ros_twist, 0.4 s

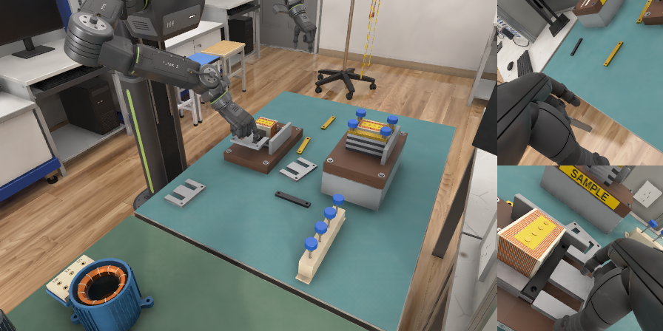R 511 -225 75, -1 16 -99, 100 -1 -1, 40, tips 12 3 104, 12 73 105, 5 38 53, -9 36 47, -18 35 43. L 454 289 182, 0 0 -100, -93 37 0, 47, tips 13 1 104, 13 -80 105, 5 -37 62, -8 -34 55, -18 -32 50. Base. Camera 1008 -978 617, -44 68 -58, 85 52 -3

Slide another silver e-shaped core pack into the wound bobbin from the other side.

right_twist: {linear: {x: 0.009, y: 0.004, z: -0.001}, angular: {x: 0.02, y: -0.02, z: 0.00}}
right_gripper: {position: 0.025}
right_thumb: {thumb_x: 0.000, thumb_y: 0.000, thumb_z: 0.000}
right_index: {index_x: 0.000, index_y: 0.000, index_z: 0.000}
right_middle: {middle_x: 0.000, middle_y: 0.000, middle_z: 0.000}
right_ring: {ring_x: 0.000, ring_y: 0.000, ring_z: 0.000}
right_little: {little_x: 0.000, little_y: 0.000, little_z: 0.000}
left_twist: {linear: {x: 0.000, y: 0.000, z: 0.000}, angular: {x: 0.00, y: 0.00, z: 0.00}}
left_gripper: {position: 0.046}
left_thumb: {thumb_x: 0.000, thumb_y: 0.000, thumb_z: 0.000}
left_index: {index_x: 0.000, index_y: 0.000, index_z: 0.000}
left_middle: {middle_x: 0.000, middle_y: 0.000, middle_z: 0.000}
left_ring: {ring_x: 0.000, ring_y: 0.000, ring_z: 0.000}
left_little: {little_x: 0.000, little_y: 0.000, little_z: 0.000}
cmd_vel: {linear: {x: 0.000, y: 0.000}, angular: {z: 0.000}}
